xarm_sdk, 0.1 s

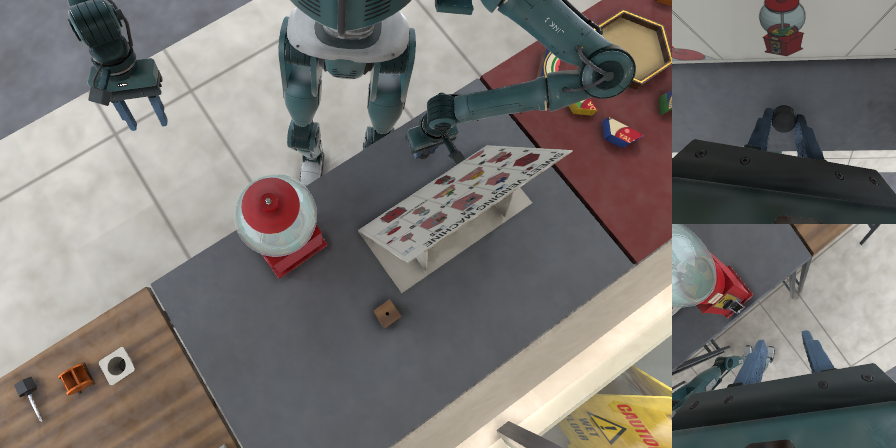R 365 -359 328, 33 8 -94, 26 -96 1, 49. L 249 226 54, -1 0 -100, 43 -90 -1, 31. Base. Camera 734 52 1145, -24 -3 -97, -11 99 0
right.set_servo_cartesian([365.0, -359.4, 327.8, 179.5, -20.0, 15.5])
right.set_gripper_position(381)
left.set_servo_cartesian([249.2, 225.9, 53.7, -179.6, 0.2, 25.4])
left.set_gripper_position(236)
base.move(0.0, 0.0, 0.0)

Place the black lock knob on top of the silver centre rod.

right.set_servo_cartesian([365.0, -359.5, 327.8, 179.5, -20.0, 15.5])
left.set_servo_cartesian([264.9, 201.5, 76.7, -179.6, 0.2, 26.9])
left.set_gripper_position(0)
base.move(0.0, -0.1, 0.0)
